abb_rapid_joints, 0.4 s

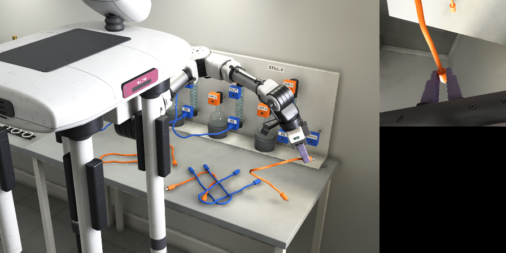R joints -2 105 88 116 -82 -70 -57, 524 -452 230, 21 -39 -90, 88 47 0, 14. Torso joints 678. Base. Camera -819 -816 999, 77 46 -44, 51 -86 1
MoveAbsJ [-2.2,104.7,88.0,116.0,-82.5,-69.9,-56.6], vmax, fine, tool0;
g_MoveTo 14.2;
Set_torso [678.1];
Set_base [0.0,0.0,0.0];

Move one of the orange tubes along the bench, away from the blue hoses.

MoveAbsJ [-3.2,99.9,97.1,121.1,-71.5,-65.0,-62.5], vmax, fine, tool0;
g_MoveTo 0.0;
Set_torso [676.5];
